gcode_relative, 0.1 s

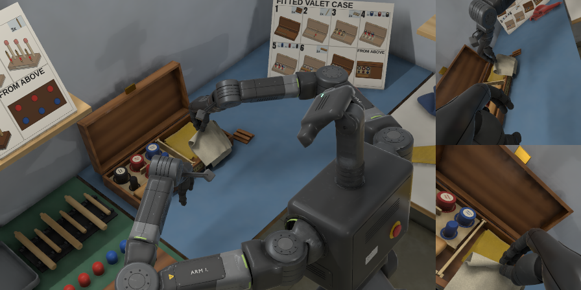R 645 -118 111, 6 -1 -100, 100 1 6, 0, tips 16 39 125, 23 52 126, 6 50 127, -10 43 56, -22 42 51. L 431 157 182, 0 1 -100, -57 82 1, 40, tips 15 -19 124, 24 -74 125, 6 -74 125, -10 -40 66, -21 -39 60. Base. Camera -484 926 1496, 51 -51 -69, -73 -68 -5

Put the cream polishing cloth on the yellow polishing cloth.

T1 G91 G1 X9.0 Y0.4 Z-5.0 A-0.1 B-0.6 C0.0 S0.0
T2 G91 G1 X0.0 Y0.0 Z0.0 A0.0 B0.0 C0.0 S40.9
